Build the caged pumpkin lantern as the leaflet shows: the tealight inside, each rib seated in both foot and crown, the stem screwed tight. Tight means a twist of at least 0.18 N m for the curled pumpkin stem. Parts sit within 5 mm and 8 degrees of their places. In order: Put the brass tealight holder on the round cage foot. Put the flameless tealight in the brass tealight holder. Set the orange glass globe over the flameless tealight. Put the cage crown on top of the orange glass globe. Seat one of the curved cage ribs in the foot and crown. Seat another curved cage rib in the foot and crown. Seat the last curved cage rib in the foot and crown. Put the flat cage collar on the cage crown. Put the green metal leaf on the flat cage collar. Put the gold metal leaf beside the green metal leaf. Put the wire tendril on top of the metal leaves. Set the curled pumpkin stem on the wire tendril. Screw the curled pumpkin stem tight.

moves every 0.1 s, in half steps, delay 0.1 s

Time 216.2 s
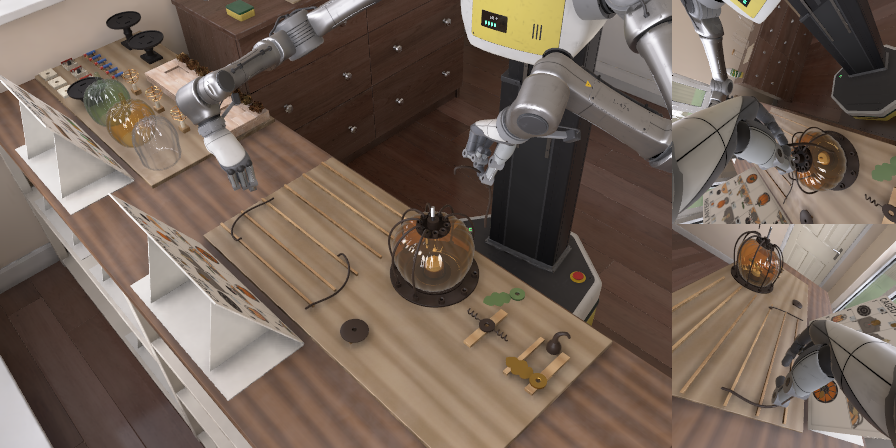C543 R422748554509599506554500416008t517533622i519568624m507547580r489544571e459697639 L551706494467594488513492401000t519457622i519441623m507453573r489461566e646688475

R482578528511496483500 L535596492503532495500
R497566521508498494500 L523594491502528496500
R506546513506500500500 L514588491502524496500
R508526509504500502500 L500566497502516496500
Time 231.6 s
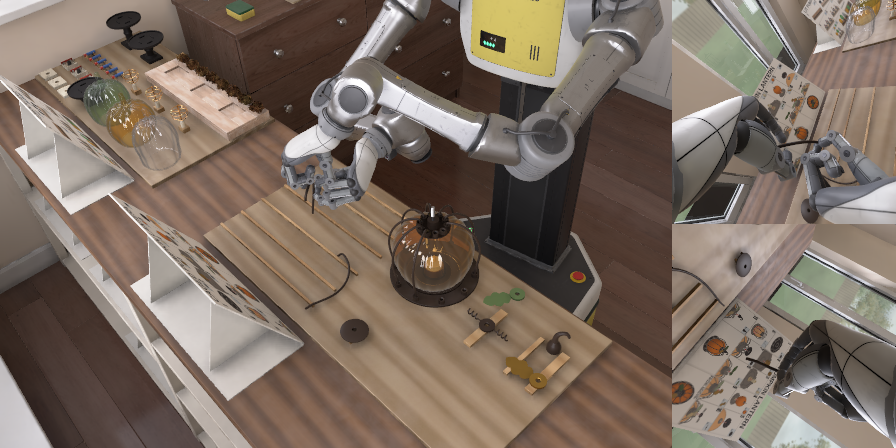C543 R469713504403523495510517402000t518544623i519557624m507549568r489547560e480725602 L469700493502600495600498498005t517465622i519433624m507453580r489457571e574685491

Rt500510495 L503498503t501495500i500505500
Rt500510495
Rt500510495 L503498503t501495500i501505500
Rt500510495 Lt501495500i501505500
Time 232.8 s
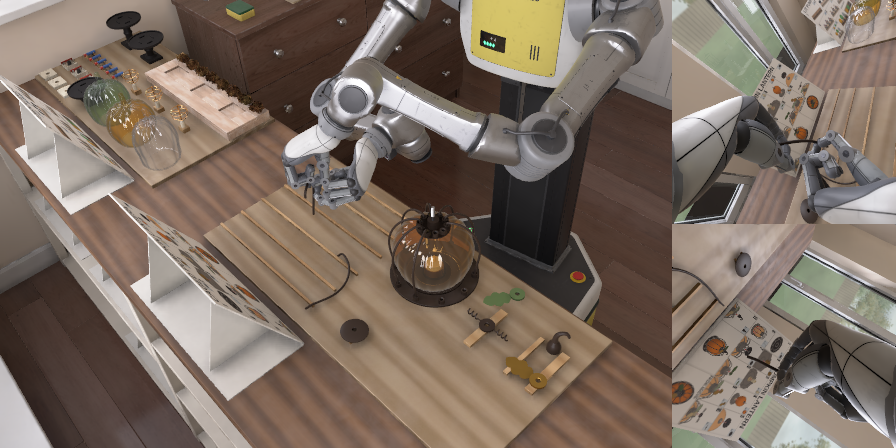C543 R469713504403523494510517402000t518543623i519557624m507549568r489547560e480725602 L469700494502600495600498498000t519455622i520443623m507453578r489457569e574685491

Rt499506497 Li500498501
Rt499506497 Lt500502500i500498500
Rt499506497 Lt499503500i499497500
Rt499506497m500500501 Lt499506500i499494499
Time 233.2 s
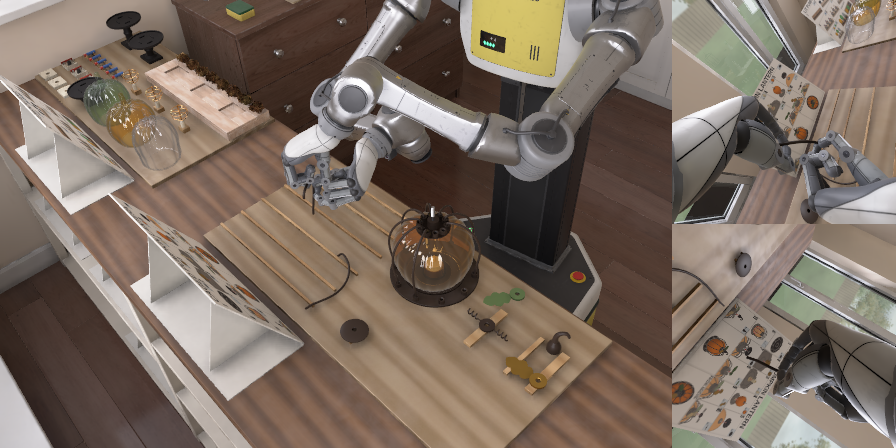C543 R469713504403523494510517402000t518543622i520557624m507549569r489546561e480725602 L469700494502600495600498498000t518457622i520440625m507453580r489457571e574685491

Rt499506497 Lt499507500i499493499r500499500
Rt499506497 Li499495499
Rt499506497
Rt499506497
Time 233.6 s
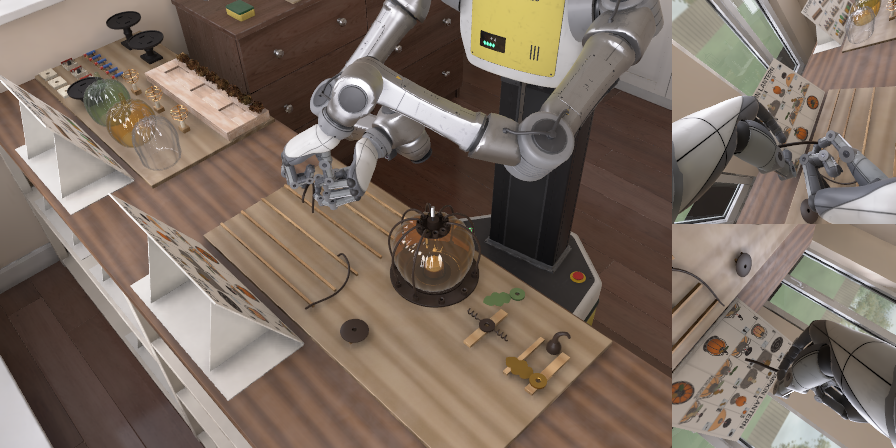C543 R469713504403523495510517402000t518543622i520557624m507549569r489546561e480725602 L469700494502600495600498498005t517464622i518433624m507453580r489456571e574685491

Rt499506497
Rt499507497i501495498m500500499 Lm499500501
Rt499507497
Rt499507497r500501499
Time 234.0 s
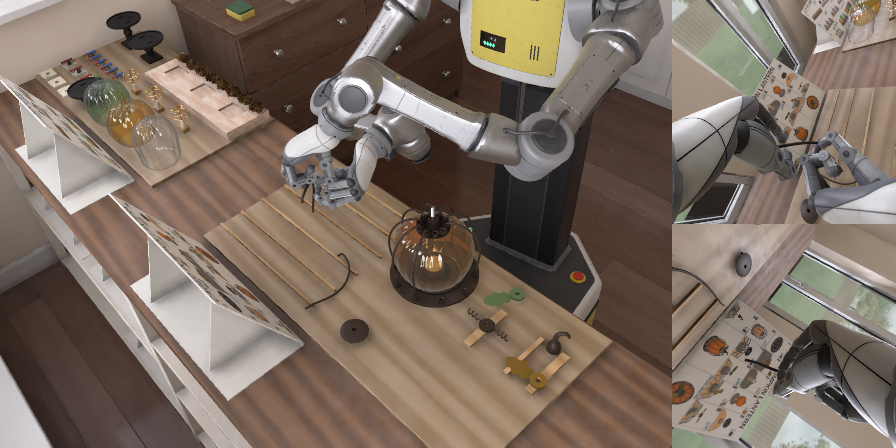C543 R469713504403523495510517402000t518543622i520557624m507549569r489546561e480725602 L469700494502600495600498498005t517465622i518433624m507453580r489456571e574685491

Rt499507497m500500499
Rt499507497i500494497 Lt500502500i500499500
Rt499508497 Lt499505500i499496500
Rt499508497 Lt499508500i499492500
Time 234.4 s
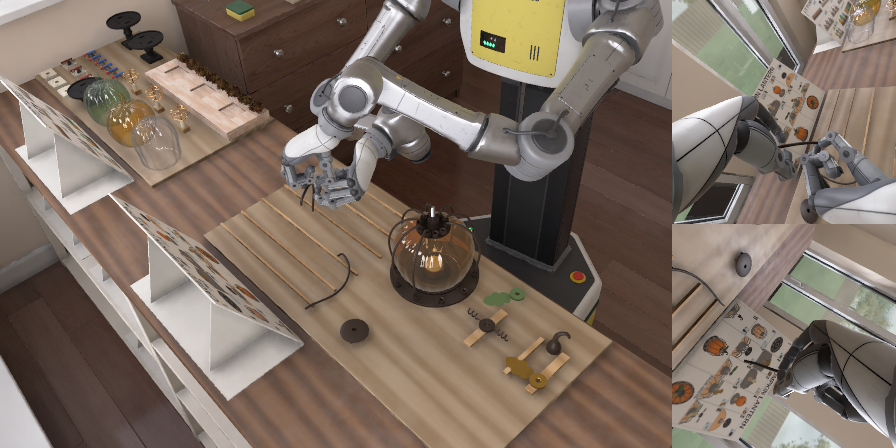C543 R469713504403523495510517402000t518543622i519557624m507549568r489547560e480725602 L469700494502600495600498498006t517465622i518433624m506453580r489456571e574685491

Rt499508497 Lt498510500i498490500
Rt499508497i501493497 Lt499509500i499491500
Rt499508496
Rt499508496
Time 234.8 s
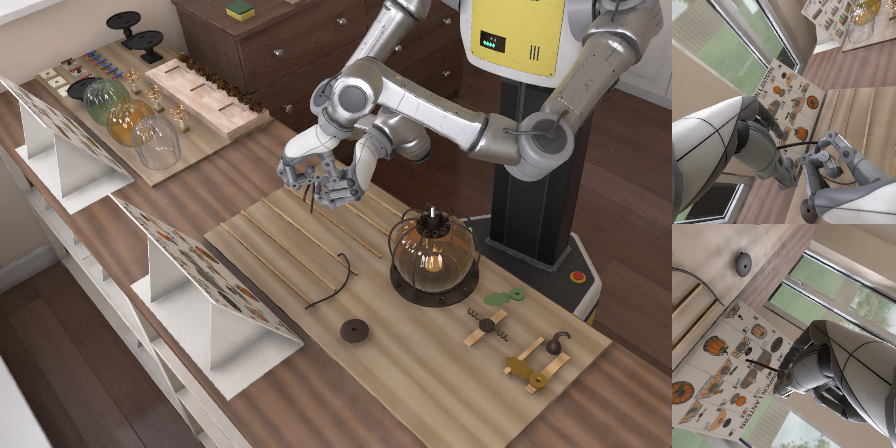C543 R469713504403523495510517402000t518543622i519557624m507549568r489547560e480725602 L469700494502600495600498498022t515476622i517422624m506453580r489456571e574685491

Rt499508496
Rt499508496 Lt500501500
Rt499508496i501493496 L504490502
Rt499509496 L503482503
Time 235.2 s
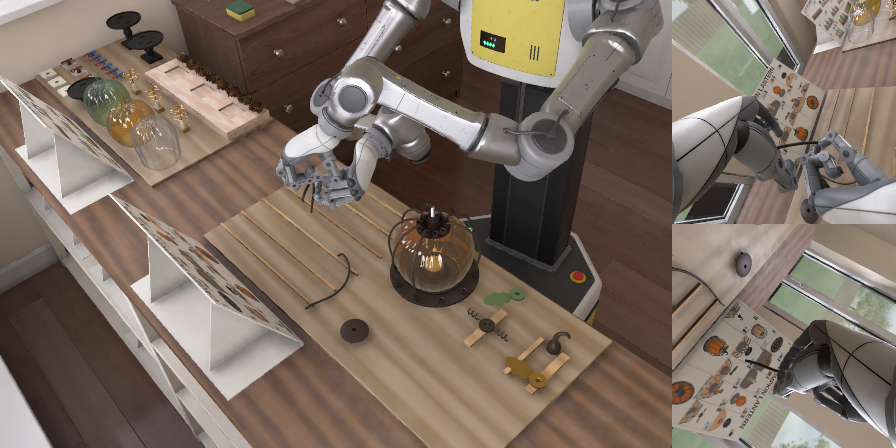C543 R469713504403523495510517402000t518543622i519557624m507549568r489547560e480725602 L469700494502600495600498498025t515478622i517420624m506453581r489456571e574685491

Rt499509496 L503470503
Rt499509496 L503460503
Rt499509496 L501458502
Rt499509496 L501464502
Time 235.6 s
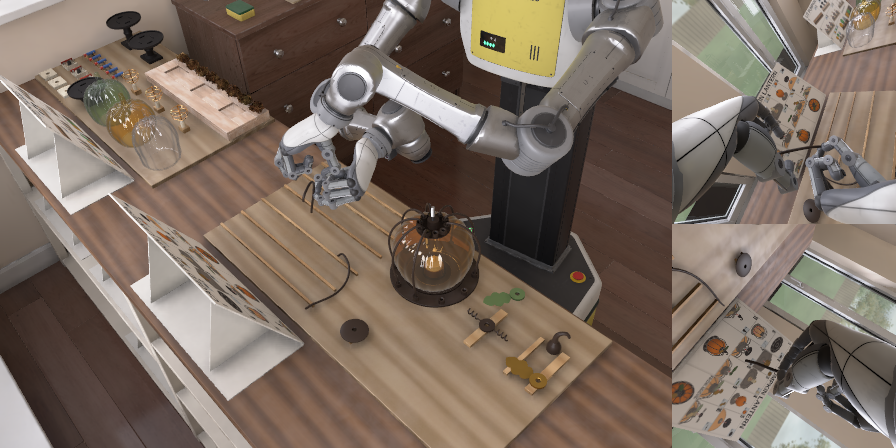C543 R469713504403523495510517402000t518543622i519557624m507549568r489547560e480725602 L469693494502600495600498498025t515478622i517420624m506453581r489456571e573681491

Rt499509496 L503478503
Rt499509496 L503488503
Rt499509496
Rt499509496
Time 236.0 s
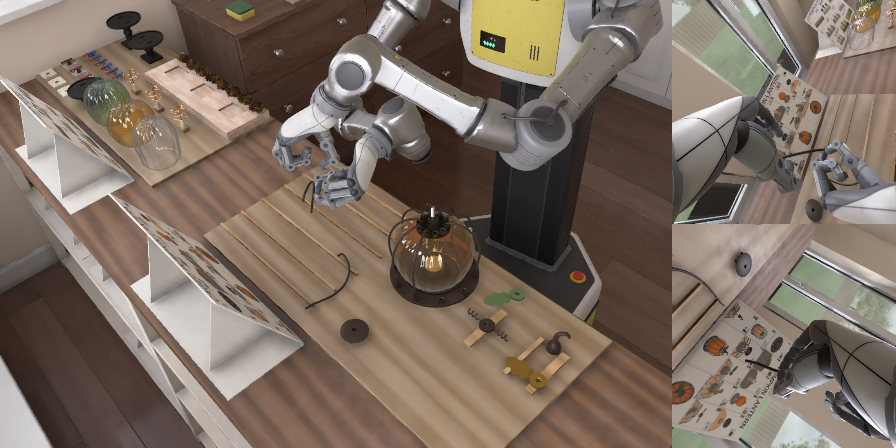C543 R469713504403523495510517402000t518543622i519557624m507549568r489547560e480725602 L469690494502600495600498498025t515478622i517420624m506453581r489456571e572678491

Rt499509496
Rt499509496
Rt499509496i502492496 Lt500498500i500502500
R501498502502496499500t499509496 L503502500t501495500i501505500
R501498502502494496500t499509496 L503508500498502501500t501492500i501508500
R503498503499490493500t499509497 L503514500t502490500i501510500
R504496505499486490500t499509497 L504518499t500499499i500502499
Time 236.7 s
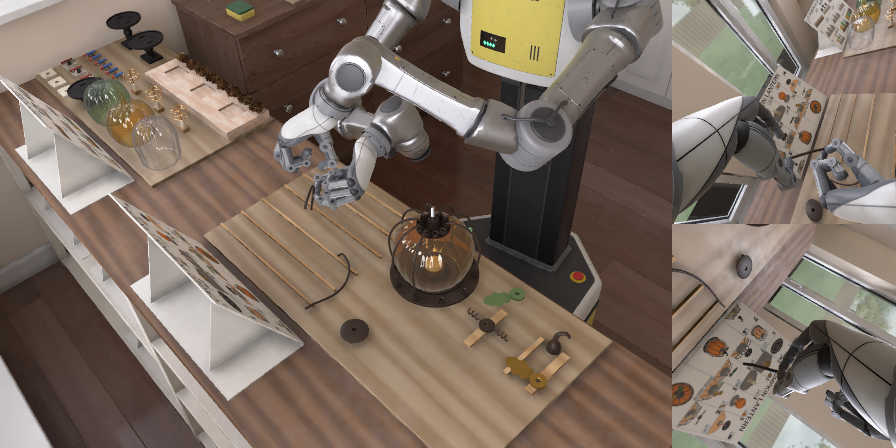C543 R469714504403525493512518402000t518543622i520557624m507549568r489547560e479725603 L469691494502600495600498498019t516474622i517425624m506453580r489456571e572679491

R504496505501486492500t499509496 L504520499501500502500t501495499i501506498m500500498r500500499
R503496503499488493500t499509496 L504522499t500498500i500503500m500499500r500501500
Rt499509496i501491495 L504524499t500496501i500504501r500500501
R501496502t499509496 L504522499t500501500i500499500m500500501r500500501
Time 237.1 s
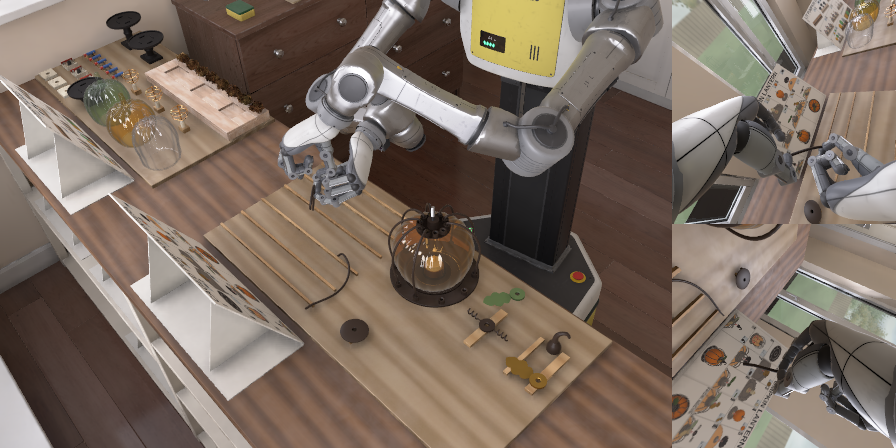C543 R469713504406531483523516404000t519544622i520557624m507549568r489547560e477725607 L469695494501600495600499497010t517468622i518431623m506453579r489457571e573682491

Rt499510496 L504518499t501495499i501505498m500500499r500499499
Rt499510496 L504512502t500499500i500502500m500500501r500500499
Rt499510495 L504506502t500497500i500502500m501500500
Rt499510495i501490494 Lt500494499i500505499m500500498r500500498
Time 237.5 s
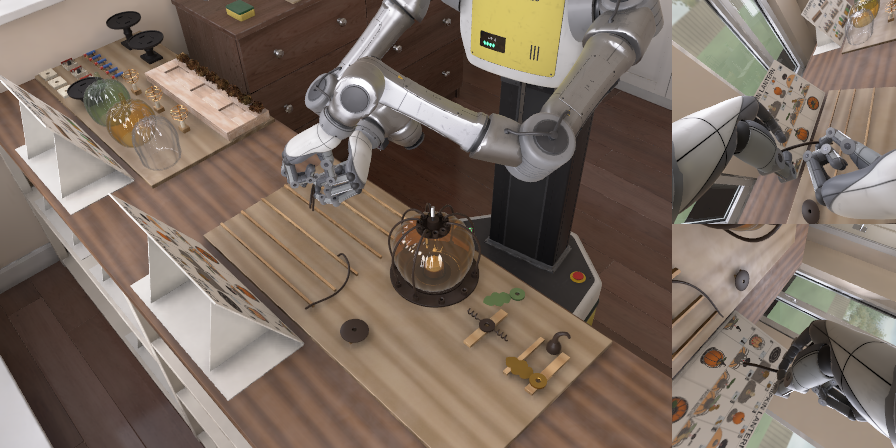C543 R469713504407531482523516404000t519544622i520557624m507549568r489547560e477725607 L470700493501600495600499497005t517465622i519434623m506453579r489456571e574685491

Rt499510495 Lt500499500i500500501m500500501r500500501
Rt499510495 Li500499501m500500501r500500501
Rt499511495 Lt499503501m500500502
Rt499511495
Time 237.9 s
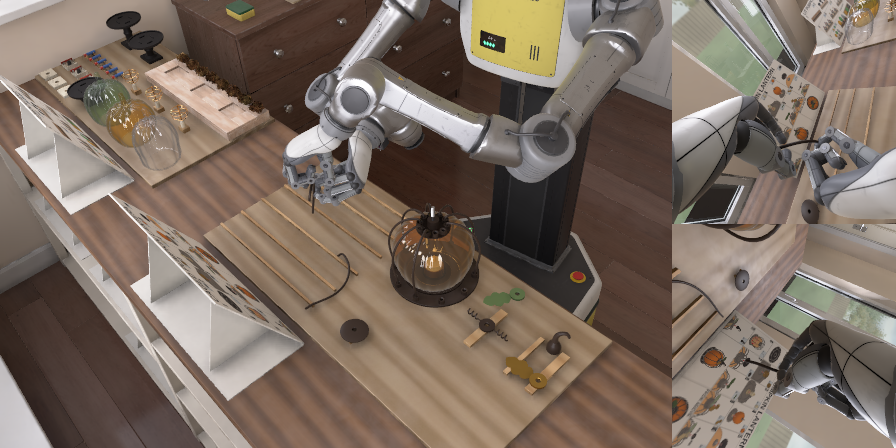C543 R469713504407531482523516404000t518543622i520557624m507549568r489547560e477725607 L470700493501600495600499497003t517463622i519434624m507453580r489456571e574685491

Rt499511495 Lt500497501i500504500
Rt499511495 L503500500t501495500i501506500
Rt499511495 Lt501495500
Rt499511495 Lt501494500i501506500
Rt499511495 Lt501495500i500506500
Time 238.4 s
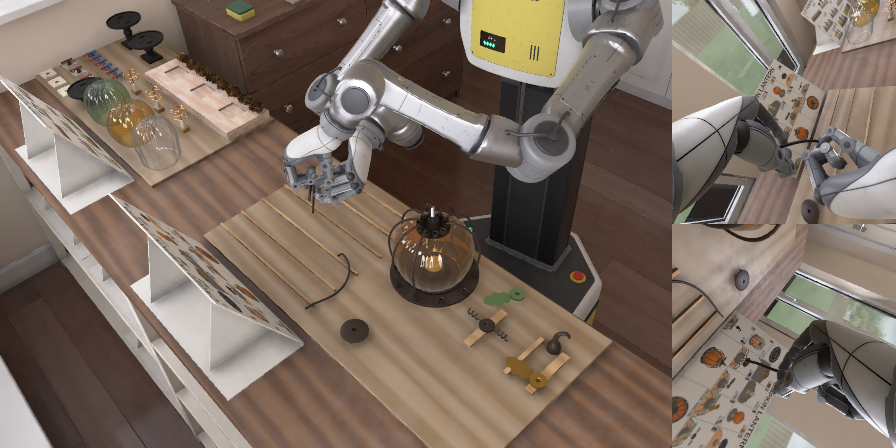C543 R469713504407531482523516404000t518543622i520557624m507549568r489547560e476725607 L470700493501600495600499497000t518460623i519438624m507453580r489456571e574685491

Rt499511495 Lt501495500i500506500
Rt499511495 Lt500496499i500504498
Rt499509496i502492495 Lt500494497i501506496m500500497r500500497
Rt498506497i501495497 Lt500494497
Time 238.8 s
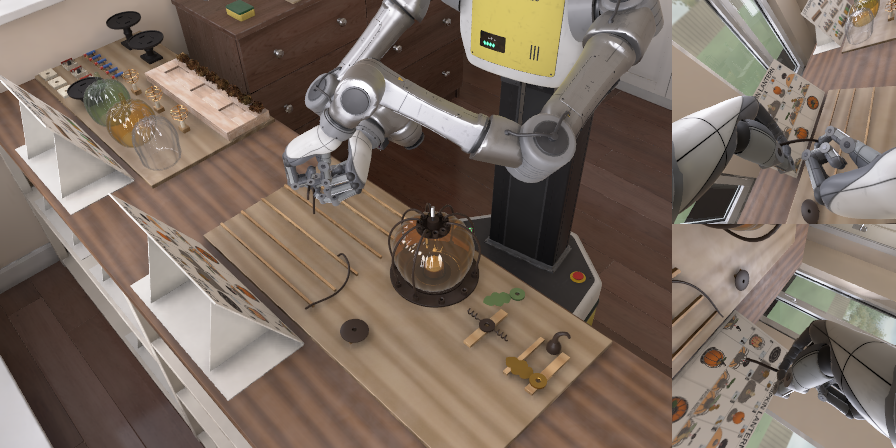C543 R469713504407531482523516404000t518543622i519557624m507549568r489547560e476725607 L470700493501600495600499497000t519455623i519444624m507453580r489456571e574685491

Rt498505498 Lt500496497i501503497
Rt498505498i500496498m500500501r500499501 Lt500501499i500498499m500501500r500500501
Rt498506498 Lt499508500i499492500m500500502r500500502
Rt499506498 Lt498510501i498490501r500500503
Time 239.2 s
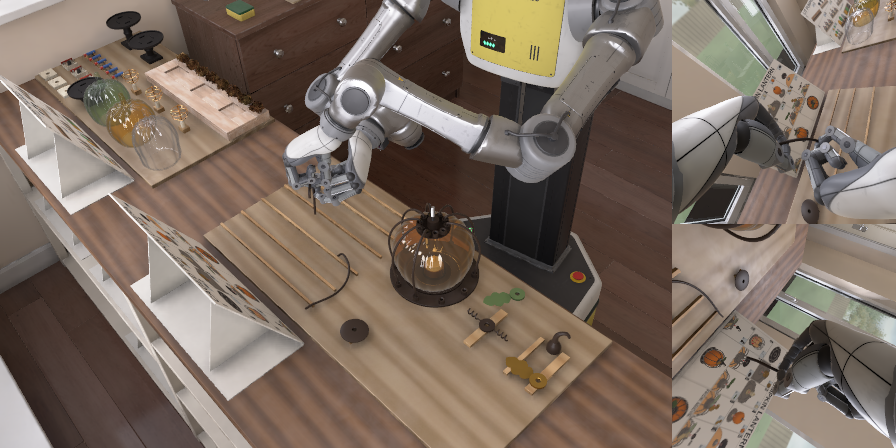C543 R469713504407531482523516404000t518543622i520557624m507549568r489547561e476725607 L470701493501600495600499497000t519455621i520444623m507453577r489456569e574685491

Rt499506498 Li498491501m500499502
Rt498505498
Rt498505498m500500501 Li500499500
Rt498505498
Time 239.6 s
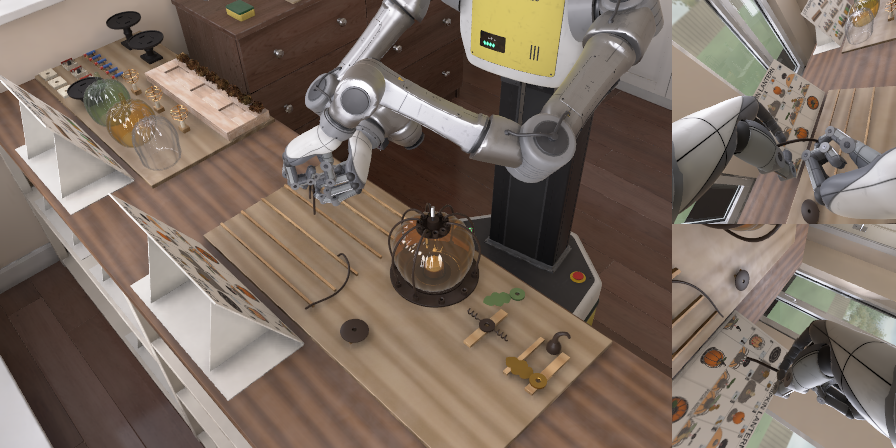C543 R469713504407531483523516404000t518543623i519557624m507548569r489546561e477725607 L470700493501600495600499497005t517465622i518433623m507453580r489456572e574685491

Rt498505498
Rt498505498
Rt498505497
Rt498505497
Rt498505498
Rt498506498 Lt500497500i500503500
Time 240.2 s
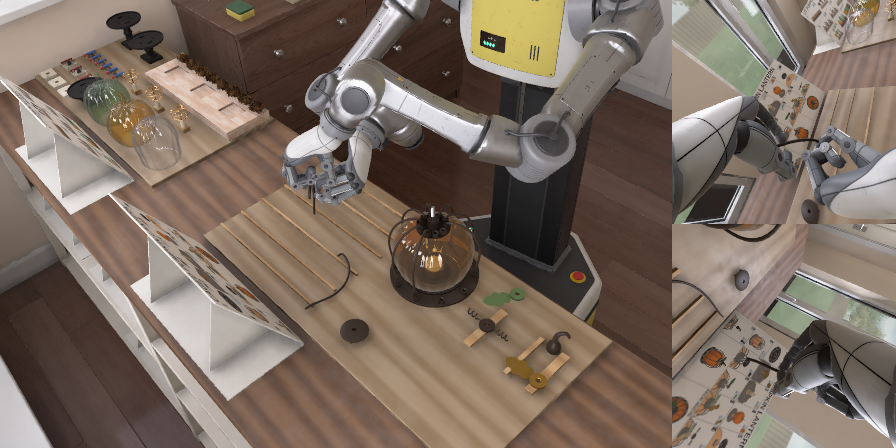C543 R469713504407531482523516404000t518543622i519557624m507548569r489546561e476725607 L470700493501600495600499497005t517465622i518434623m507453580r489456572e574685491

Rt498506498 L503494503t501495500i500504500
Rt498506498 L502492506i501505500
Rt498505498 Lt501495500i501505500
Rt498505498 L503496503t501495500i501505500
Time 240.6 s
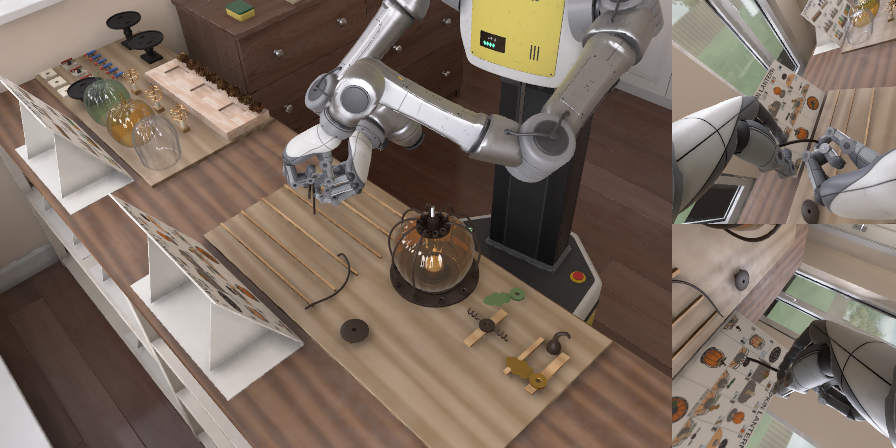C543 R469713504407531482523516404000t518543623i519557624m507548569r489546561e476725607 L470700494501600495600499497000t518461622i519437624m507453580r489456572e574685491

Rt498505497 Lt501495500i500505500
Rt498505497 Lt501495500i500505500
Rt498505498 Lt500498499i500502499r500500499
Rt499506498 Lt500496498i501504497m500500497r500500497
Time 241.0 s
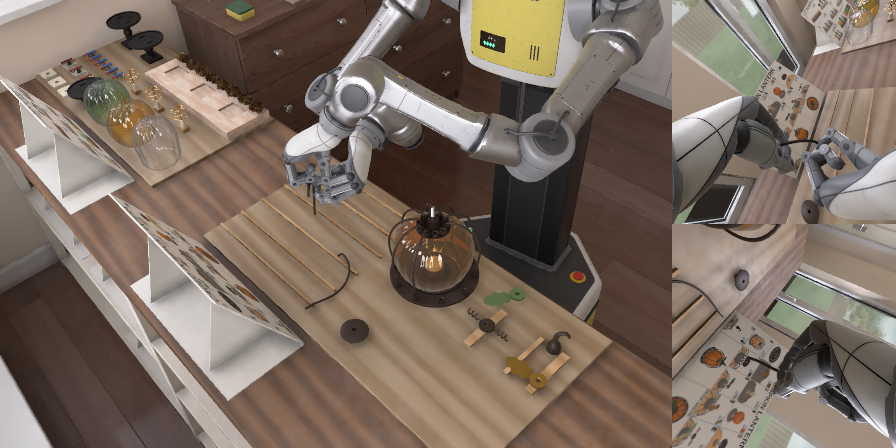C543 R469713504407531482523516404000t518543622i519557624m507548569r489546561e476725607 L470700494501600495600499497000t519456623i519442624m507453580r489456572e574685491

Rt499506498 Lt500497498
Rt499506497 Lt500496498i501504497m500500497r500500497
Rt499506497 Lt500498499i500501499m500500499r500500499
Rt499506497 Lt500500501i500499500m500500502r500500501
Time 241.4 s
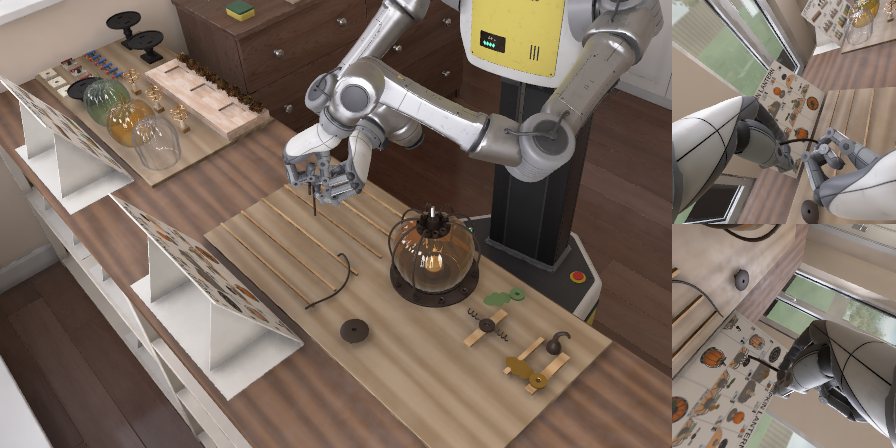C543 R469713504407531482523516404000t518543623i519557624m507548569r489546561e476725607 L470700494501600495600499497000t519455622i520444622m507453577r489456569e574685491

Rt499506497 Lt500501501i500499501r500500502
Rt499506497 Lt500502500i500498501
Rt499506497
Rt499506497 Lt500502500i500498500
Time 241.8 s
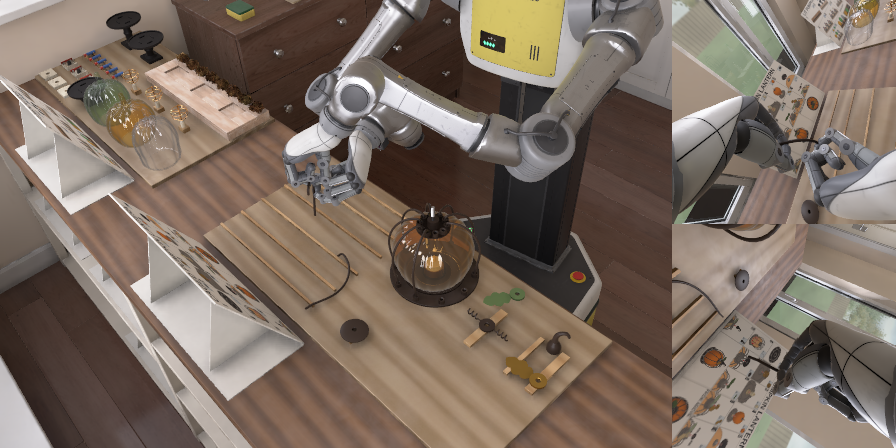C543 R469713504407531482523516404000t518543622i519557624m507548569r489546561e477725607 L470700494501600495600499497000t519456622i520442623m507453578r489456570e574685491

Rt499506497 Lt499505500i499496500
Rt499506498 Lt499508500i499493500m500500501r500500501
Rt499506498
Rt499506498 Li499496500r500500501
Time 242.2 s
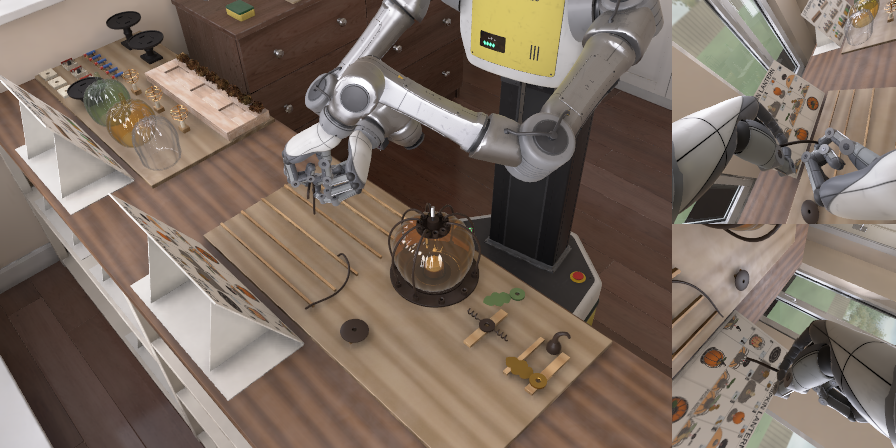C543 R469713504407531482523516404000t518543622i519557624m507548569r489546561e477725607 L470700494501600495600499497000t518461622i519438623m507453579r489456570e574685491

Rt499505497
Rt499505497
Rt499505498
Rt499506498
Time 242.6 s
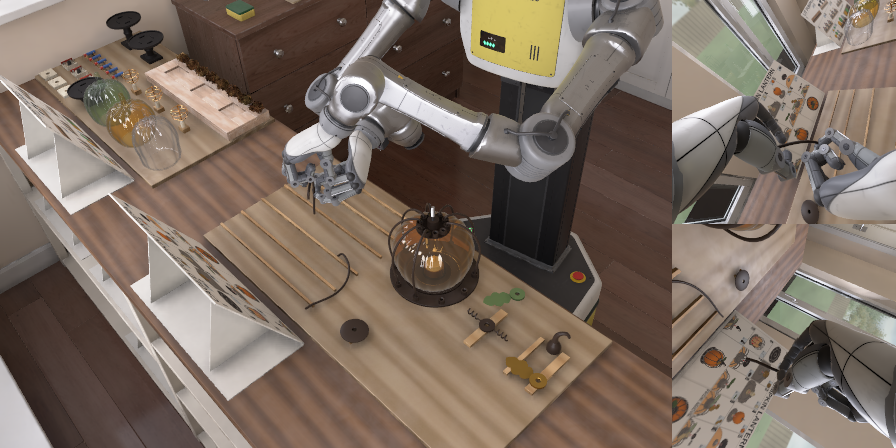C543 R469713504407531482523516404000t518543622i519557624m507548569r489546561e477725607 L470700494501600495600499497005t517465622i518434623m507453580r489456571e574685491

Rt499506498
Rt499506498
Rt499505498
Rt499505498 Lt499504500i499496500
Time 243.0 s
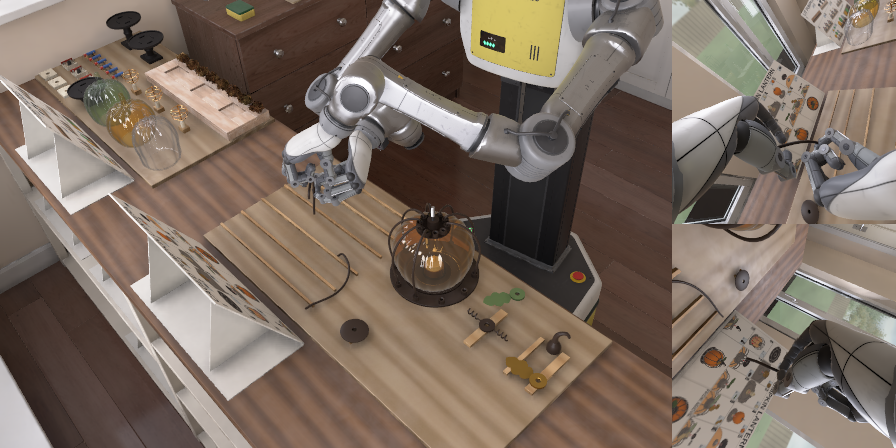C543 R469713504407531482523516404000t518543622i519557624m507548569r489546561e476725607 L470700494501600495600499497005t517465622i518434623m507453580r489456571e574685491

Rt499505497 Lt499507500i499493500
Rt499505497 Lt499510500i499490500
Rt499505498 Lt498511500i499490500
Rt499506498
